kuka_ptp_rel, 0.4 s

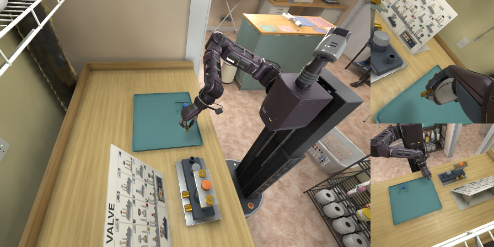R joints 112 27 -110 113 67 -63 80, 503 -1 116, 0 -1 -100, 97 25 0, 4, tips 12 32 104, 20 47 105, 5 49 105, -9 36 47, -19 35 43. Torso joints 751. Base. Camera 655 484 723, -18 -63 -76, -98 17 9

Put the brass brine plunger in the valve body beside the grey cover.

PTP_REL {A1 -1.94, A2 -15.52, A3 3.24, A4 -11.88, A5 2.56, A6 -0.87, A7 0.62}
GRIP(0.0)
